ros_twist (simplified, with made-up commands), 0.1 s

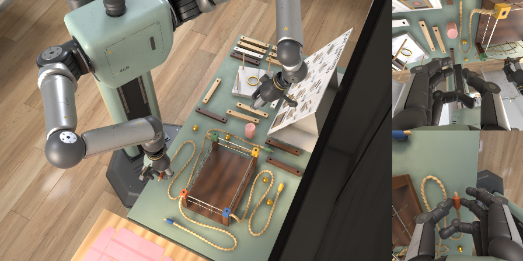R 384 -111 60, 2 -4 -100, -87 -50 0, 12, tips 0 -17 147, 23 24 147, 0 12 147, -23 -21 97. L 422 285 228, -36 -29 -89, 38 -92 14, 15, tips 0 16 145, 23 -19 146, 0 -16 147, -23 22 98. Base. Camera 1058 -305 1442, -46 25 -85, 55 83 -6

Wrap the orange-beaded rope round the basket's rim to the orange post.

right_twist: {linear: {x: -0.132, y: 0.212, z: 0.183}, angular: {x: -0.42, y: 0.15, z: -1.13}}
right_gripper: {position: 0.000}
right_thumb: {thumb_x: 0.000, thumb_y: 0.000, thumb_z: 0.000}
right_index: {index_x: 0.000, index_y: 0.000, index_z: 0.000}
right_middle: {middle_x: 0.000, middle_y: 0.000, middle_z: 0.000}
right_ring: {ring_x: 0.000, ring_y: 0.000, ring_z: 0.000}
left_twist: {linear: {x: 0.001, y: -0.009, z: 0.002}, angular: {x: 0.00, y: 0.00, z: 0.00}}
left_gripper: {position: 0.015}
left_thumb: {thumb_x: 0.000, thumb_y: 0.000, thumb_z: 0.000}
left_index: {index_x: 0.000, index_y: 0.000, index_z: 0.000}
left_middle: {middle_x: 0.000, middle_y: 0.000, middle_z: 0.000}
left_ring: {ring_x: 0.000, ring_y: 0.000, ring_z: 0.000}
cmd_vel: {linear: {x: 0.000, y: 0.000}, angular: {z: 0.00}}
